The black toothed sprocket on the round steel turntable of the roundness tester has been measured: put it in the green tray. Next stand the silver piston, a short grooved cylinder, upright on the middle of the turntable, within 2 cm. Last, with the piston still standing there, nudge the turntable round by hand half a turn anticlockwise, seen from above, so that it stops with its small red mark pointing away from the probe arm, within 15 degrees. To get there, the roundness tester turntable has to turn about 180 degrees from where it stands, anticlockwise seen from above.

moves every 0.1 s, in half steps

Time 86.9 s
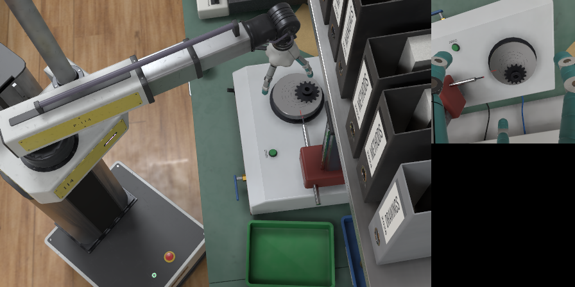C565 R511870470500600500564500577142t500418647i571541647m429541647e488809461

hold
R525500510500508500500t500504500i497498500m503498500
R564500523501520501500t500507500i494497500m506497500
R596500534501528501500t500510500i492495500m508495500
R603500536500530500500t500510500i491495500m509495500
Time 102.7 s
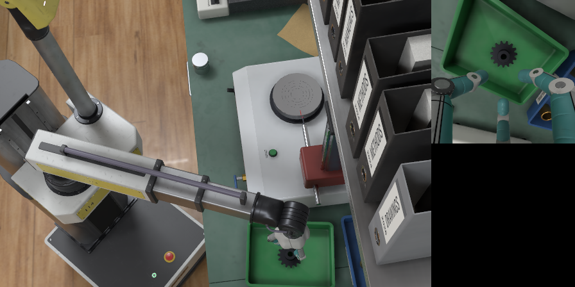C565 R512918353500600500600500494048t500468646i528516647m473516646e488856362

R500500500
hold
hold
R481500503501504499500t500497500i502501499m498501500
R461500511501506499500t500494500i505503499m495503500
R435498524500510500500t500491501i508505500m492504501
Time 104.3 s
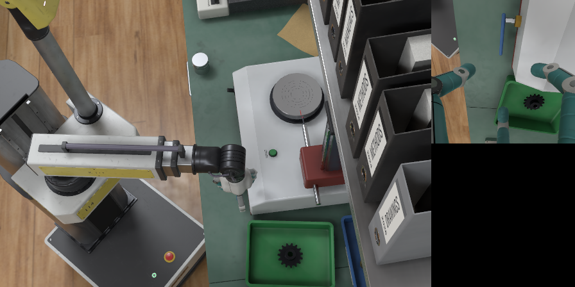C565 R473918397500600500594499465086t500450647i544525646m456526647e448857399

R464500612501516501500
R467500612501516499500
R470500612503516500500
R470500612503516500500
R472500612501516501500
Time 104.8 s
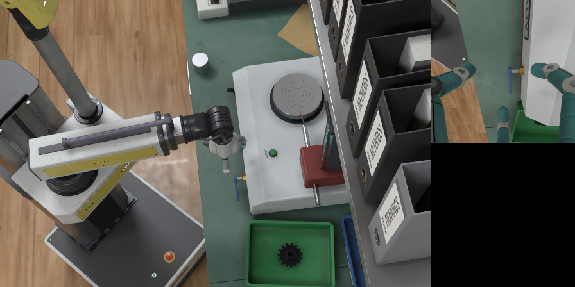C565 R465918427500600500588499452086t500450647i544525646m456526647e440857422

R474500614501516501500
R475500615501516501500
R478500615501516499500
R478500615501518499500
R477500614503518500500
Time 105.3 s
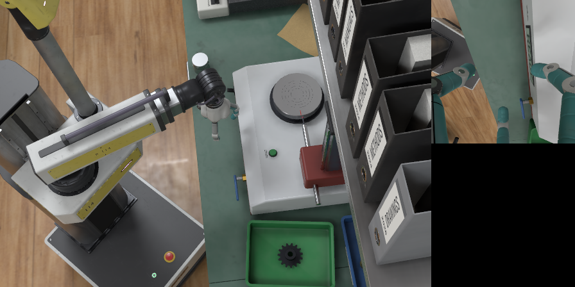C565 R459918457501600499579499439086t500450647i544525646m456526647e436857446

R477500614501516501500
R478500615501516501500
R478500615501516501500
R477500614503516500500
R474500614503516500500
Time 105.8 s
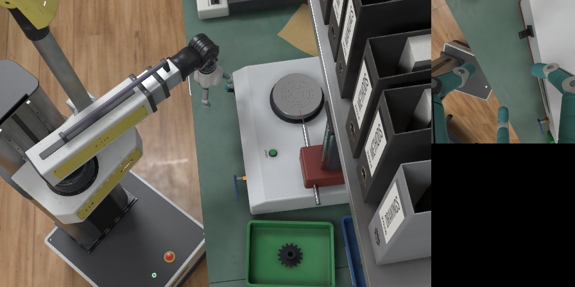C565 R454918487501600500569499428086t500449647i544525646m456526647e434857471

R472500615501516501500
R471500613500516500500
R470500612500516500500
R468498610501516501500
R468500605501516501500
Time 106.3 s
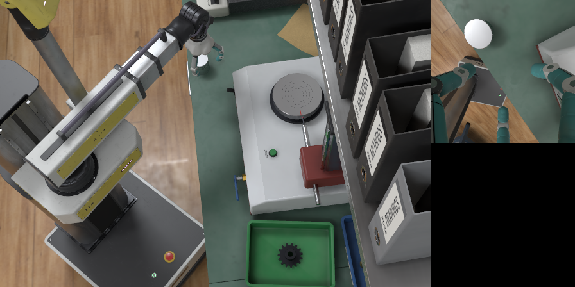C565 R447918517500600500558499419086t500449647i544525646m456526647e430856498

R469500596501514501500
R473500574501510499500
R481498550501506499500
R491498522501504501500
R497500508501502501500
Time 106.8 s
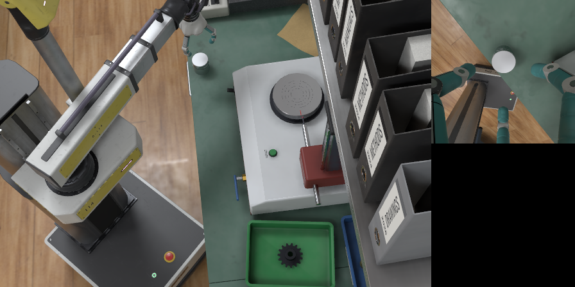C565 R441918534501600500551500414086t500449647i544525646m456526647e426856513

R500500500
hold
hold
hold
R500504500
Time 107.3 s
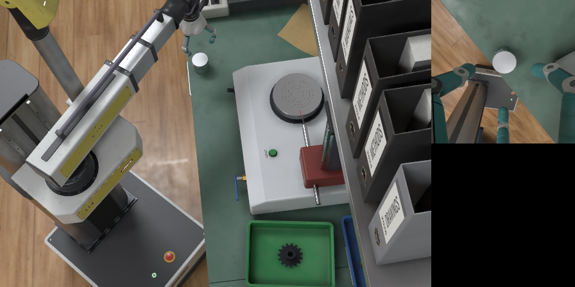C565 R441918534500600500551500414086t500449647i544525646m456526647e426856513

R500514500e500514500
R500528500e500528500
R500542500e500540500
R500552500e500546500
R500560500e500548500
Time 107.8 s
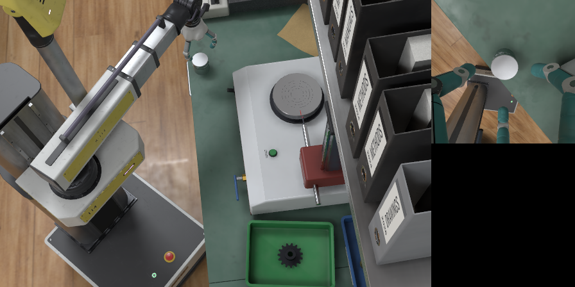C565 R441927534500600500551500414086t500449647i544525646m456526647e426864513

R500558500e500546500
R500558500e500546500
R500560500e500546500
R500558497e500546500
R500560497e500546500
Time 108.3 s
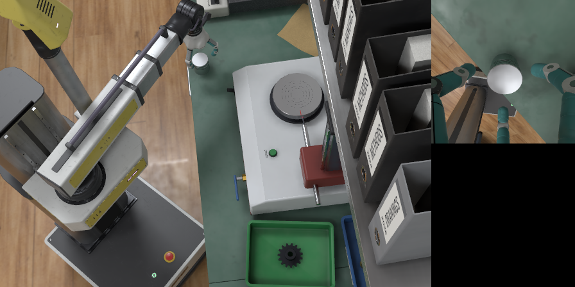C565 R441939534500600500551500414086t500449647i544525646m456526647e426877513

R500558500e500546500
R500558500e501546501
R500550500e500546500
R500538500e500538500
hold
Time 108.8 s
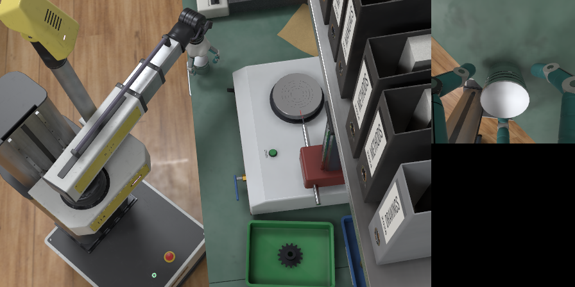C565 R441951534500600500551500414086t500449647i544525646m456526647e426889513

hold
hold
R499500496t500503500i497498500m502498500
R498500491t500505500i495497500m504497500
R499500490t500505500
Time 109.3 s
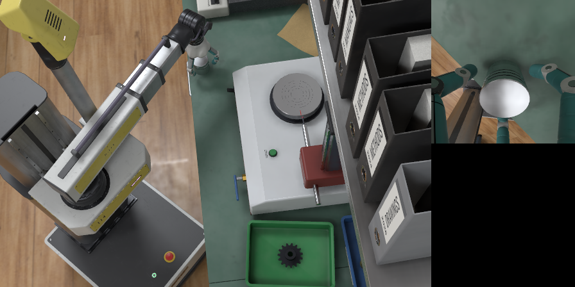C565 R441951533500600500551500414079t500453647i541524646m458524647e426889512

R499500493t500505500i496498500m504498500
Rt500505500i496498500m505498500
Rt500505500i496498500m505498500
Rt500505500i496498500m505497500
Rt500505500i496498500m505497500
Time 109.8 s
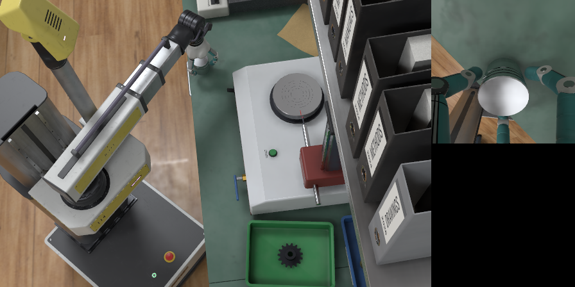C565 R441951532500600500551500414066t500460647i536521646m464521647e426889511

Rt500505500i496498500m505497500
Rt500505500i496497500m505497500
Rt500502500i496497500m505497500
Rt500500499i501500500m505497500
Ri501500500m502499500
Rt500514496i484491495m515491494
Rt500527491i468482486m530483485
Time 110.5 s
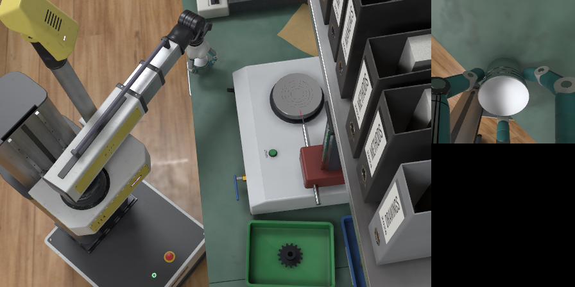C565 R441951532500600500551500414056t500464646i533519646m471517647e426889511

Rt500536484i459476476m539477474
hold
Rt500533485
hold
R500494500
R500484500e501484501
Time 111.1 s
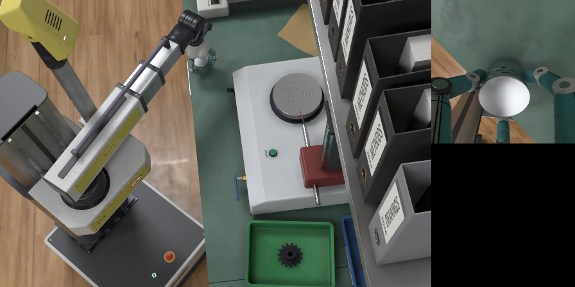C565 R441950532500600500551500414053t500466646i531519646m472517646e426889512

R499470499e503472500
R499458499e503460500
R500448500e501454501
R500440500e501452501
R500438500e501454501
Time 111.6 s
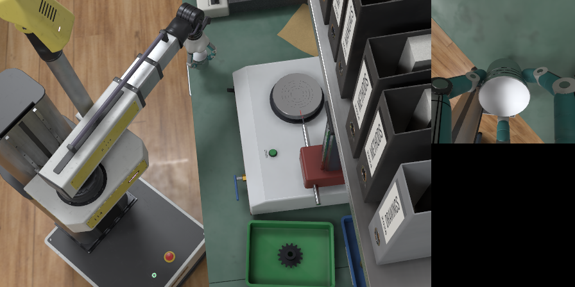C565 R441940532500600500551500414053t500466646i531519646m472517646e426879512

R499440499e501454501
R500438500e501454501
R500440500i461475476e501454501
R500436500e501454501
R499438499e503454500
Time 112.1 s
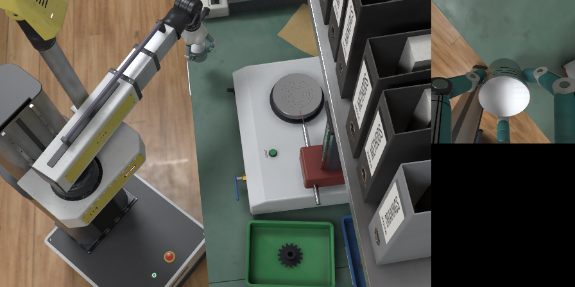C565 R441928532500600500551500414053t500466646i531519646m472517646e426866512

R499440499e503454500
R500438500e501454501
R500438500e503454503
R500440500e501454501
R500440500e501454501
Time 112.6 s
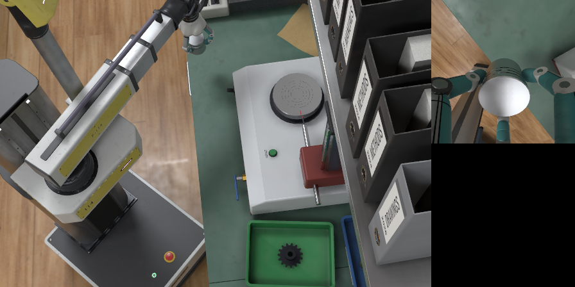C565 R441915532500600500551500414053t500466646i531519646m472517646e426854511

R500438500e501454501
R500440500e503454500
R499448499e501454501
R499460499e501462501
R500478500
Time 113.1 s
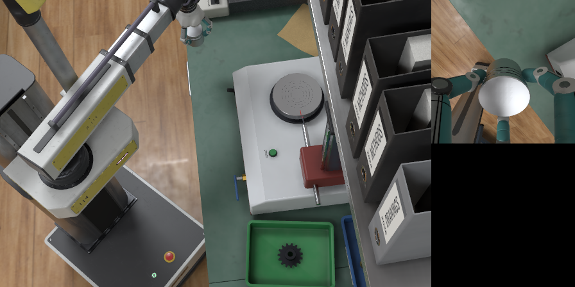C565 R441903532500600500551500414053t500466646i531519646m472517646e426842511

R500494500
hold
Ri461474475
hold
hold
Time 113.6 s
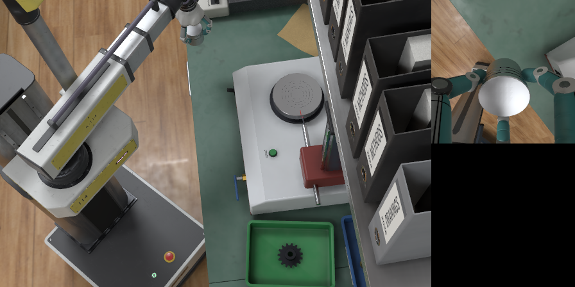C565 R441903532500600500551500414053t500466646i532518646m472517646e426841511

R515498489499502501500
R532498479499506501500
R557500464500510500500
R574500454500514500500
R587500444500516500500
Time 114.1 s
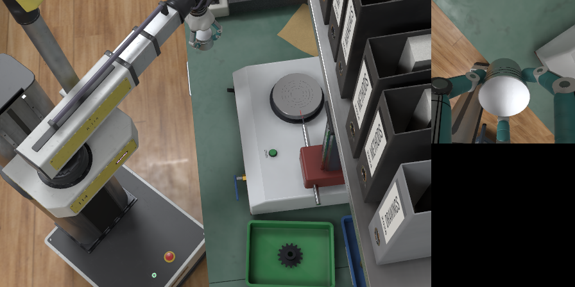C565 R451903525500600500545500411053t500466646i532518646m472517646e435841506

R592500440500516500500
R595500438500516500500
R596498439500516500500
R596500439499518499500
R596500439499518499500
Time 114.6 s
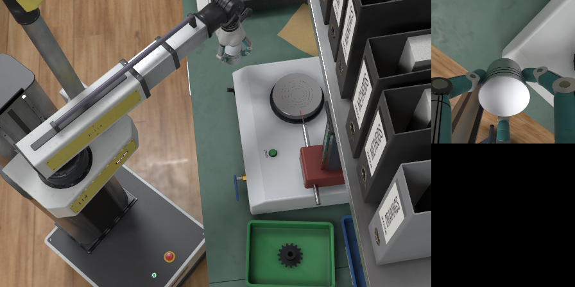C565 R475902509499600500531500405053t500466646i532518646m472517646e457841493

R595500438499518499500
R595498438500516500500
R593498439500516500500
R595500440499518499500
R596500439499518499500
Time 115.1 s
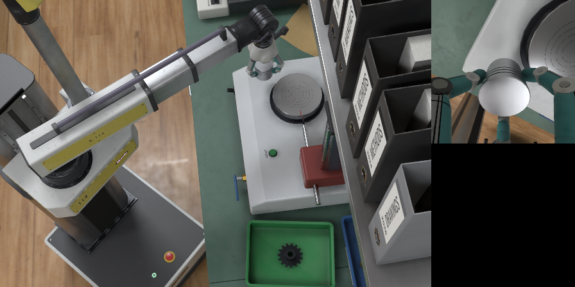C565 R500902493499600500516500401053t500466646i532518646m472517646e479841480

R595500440499516499500
R590498442500516500500
R582500447500514500500
R563500459499512499500
R542500472499508499500m537477476
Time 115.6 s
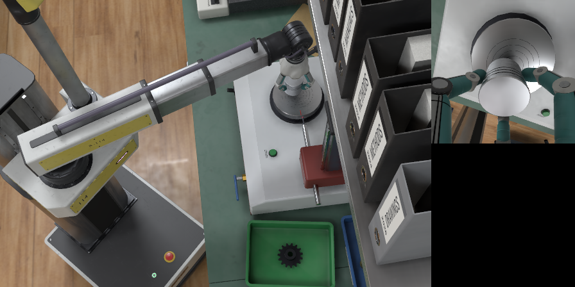C565 R522903479499600500502500400053t500466646i532518646m472517646e499841469

R519500485
R506500495
hold
hold
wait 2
R500508500e500510500
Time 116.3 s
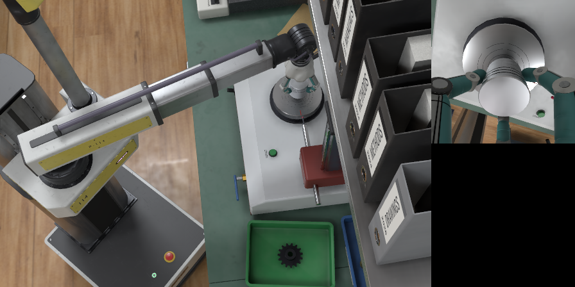C565 R524903477499600500501500400053t500466646i532518646m472517646e501841468

R500522500e500524500
R500532500e499534499
R500528500e499530499
Re499516499
hold
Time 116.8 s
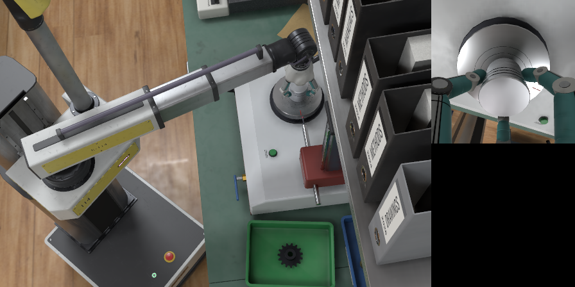C565 R524908477499600500501500400053t500466646i532518646m472517646e501847468

hold
hold
Rt500531486i462476477m535477478
R500500500t500516495i480487492m519488492
Rt500501500i500500501m501500500
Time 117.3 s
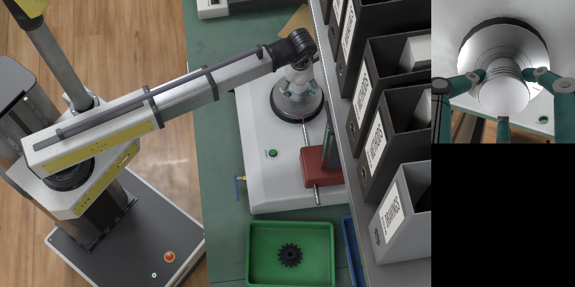C565 R524908477499600500501500400053t500465646i532518646m472517646e501847468

Rt500499500m500501500
Ri501500500
R500502500t500500499m500500499
Rt500499499i501500499
Rt500495500i504502500m496502500
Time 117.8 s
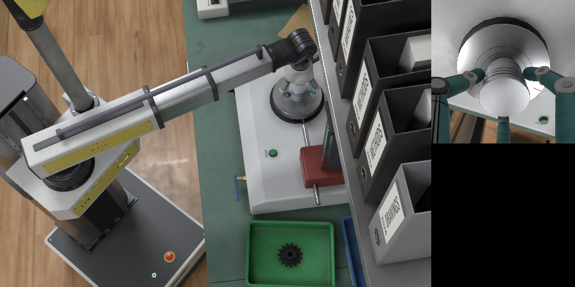C565 R524908477499600500501500400059t500463646i534520646m470518646e501847468

Rt500490500i508504499m490505500
Rt500488501i510506500m487507500
Rt500489500i509506500m488506500
Ri505503500
Rt500497500
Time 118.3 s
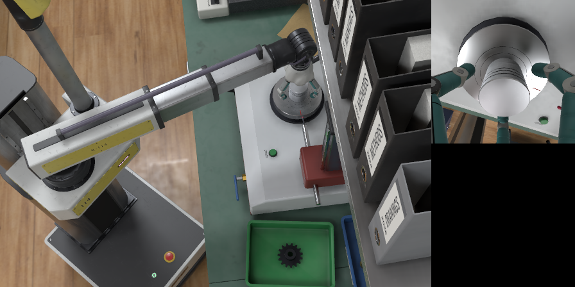C565 R524908477499600500501500400088t500448646i545526646m455526646e501847468

Rm499501500
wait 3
R500510500e499510499
R500524500e499526499
R500534500e499534499
R500530500e499530499
